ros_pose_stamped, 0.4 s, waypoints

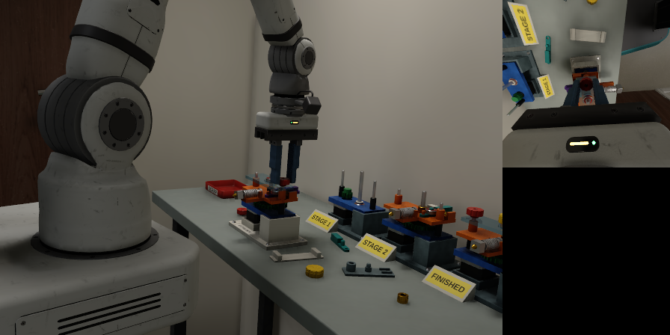R 460 61 131, -1 0 -100, -98 20 1, 24. Base. Camera -233 -660 349, 63 75 -20, 77 -64 5
pose: {position: {x: 0.4600, y: 0.0609, z: 0.1312}, orientation: {x: 0.634, y: -0.774, z: -0.004, w: 0.003}}
gripper: {position: 0.0244}
base: {forward: 0.0000, left: 0.0000, turn_left: 0.000}

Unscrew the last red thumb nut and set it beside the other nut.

pose: {position: {x: 0.4601, y: 0.0610, z: 0.1320}, orientation: {x: 0.912, y: -0.410, z: -0.005, w: 0.001}}
gripper: {position: 0.0000}
